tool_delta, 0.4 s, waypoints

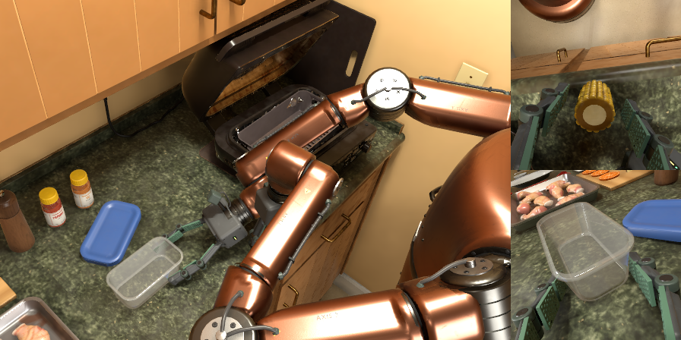R -111 937 607, -79 41 -46, -50 0 87, 80. L 120 909 653, -1 100 3, -89 1 -45, 72. Camera 960, 6 72 69, 100 -9 0

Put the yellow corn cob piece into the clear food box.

R500500500500500500491 L494501510500499500500
